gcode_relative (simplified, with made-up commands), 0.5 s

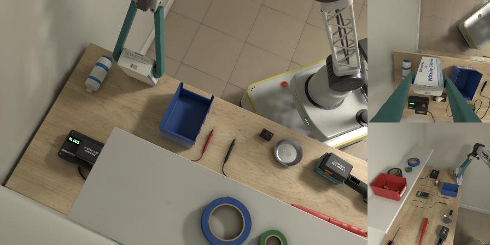R 947 -206 173, 25 25 -93, -71 70 0, 130. Camera 1103 428 1457, -17 -27 -95, -93 36 6

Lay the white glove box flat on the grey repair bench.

G91 G1 X66.9 Y67.0 Z-35.9 A0.0 B0.0 C0.0 S128.0
